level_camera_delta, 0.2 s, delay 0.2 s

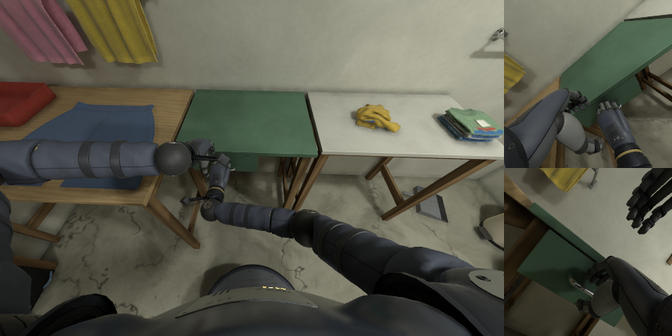R -139 623 445, 3 71 71, 3 -71 71, 40, tips 15 20 125, 21 74 126, 4 76 126, -12 75 122, -27 77 109. L -146 471 366, 1 99 14, -5 14 -99, 72, tips 15 -3 125, 21 -91 126, 4 -91 126, -13 -91 122, -27 -90 108. Base. Head -3 54. Camera 1343, 0 81 59, 100 0 0

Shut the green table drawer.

R499474475500500500507t500495500i500504500m499503500r500504500l500504500 L500500500500500500501t500500500i500499500m500500500r500500500l500500500 B500500500 E501499
